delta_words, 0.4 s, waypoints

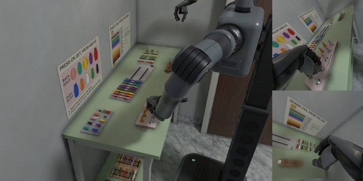R 294 438 1565, 1 100 0, -75 0 66, 22, tips 17 28 124, 25 66 125, 6 66 124, -13 40 66. L 93 733 938, -9 98 18, 47 20 -86, 2, tips 17 -38 123, 24 -55 124, 6 -57 124, -13 -42 57. Base. Camera 790, 0 54 84, 100 0 0

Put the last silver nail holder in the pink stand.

R right 0 open 1t500499500i500500500m500500500r500500500 L down 2 away 2 tipnear 6 tipright 2 close 1t501491497i500505498m500505498r500501500 B500500500
